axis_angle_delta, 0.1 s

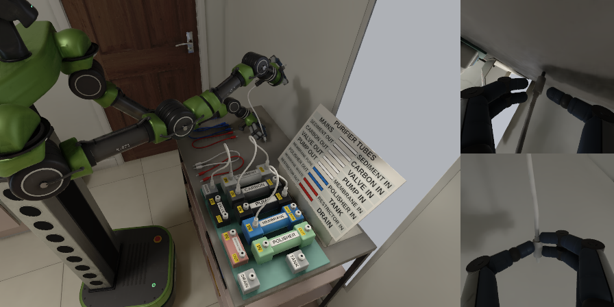R 828 319 1243, 48 85 -22, -54 48 69, 6, tips 0 -12 127, 12 11 130, -12 12 130. L 794 298 881, 54 -67 -50, 56 74 -38, 26, tips 0 22 129, 12 -21 131, -12 -21 131. Base. Camera 491 -695 1757, 9 71 -70, 99 -12 1

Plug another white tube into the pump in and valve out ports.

right position: 0.0 0.0 0.0; gripper: 0.0; thumb: 0.0 1.1 -0.6; index: 0.0 -1.0 -0.5; middle: 0.0 -1.0 -0.5
left position: 0.5 -0.2 0.0; gripper: 2.6; thumb: 0.0 0.0 0.0; index: 0.0 0.0 0.0; middle: 0.0 0.0 0.0
base: 0.0 0.0 0.0
